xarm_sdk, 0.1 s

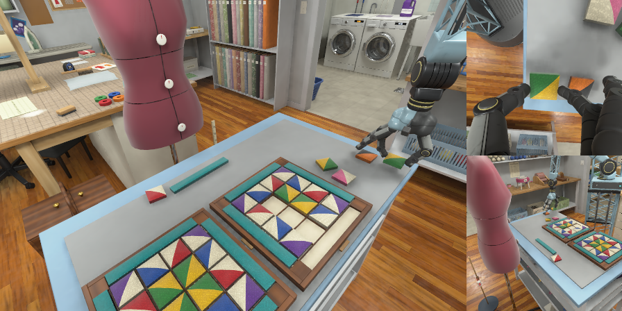R 139 -514 68, 1 0 -100, 85 -52 1, 52, tips 0 -39 176, 30 113 166, 0 36 178, -30 113 166. Base. Camera 499 240 563, 22 -78 -58, -97 -24 -5
arm.set_servo_cartesian([138.8, -514.2, 67.6, 179.7, 0.0, 58.4])
arm.set_gripper_position(291)
arm.move_thumb(0.0, -39.5, 176.1)
arm.move_index(30.3, 112.5, 166.4)
arm.move_middle(0.0, 36.0, 177.9)
arm.move_ring(-30.3, 113.3, 165.8)
base.move(0.0, 0.0, 0.0)

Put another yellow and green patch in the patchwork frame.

arm.set_servo_cartesian([174.8, -490.1, 79.5, 178.6, -0.1, 57.9])
arm.set_gripper_position(205)
arm.move_thumb(0.0, -35.8, 176.2)
arm.move_index(30.3, 110.9, 167.2)
arm.move_middle(0.0, 31.4, 177.7)
arm.move_ring(-30.3, 110.7, 167.5)
base.move(-0.1, 0.0, 0.0)
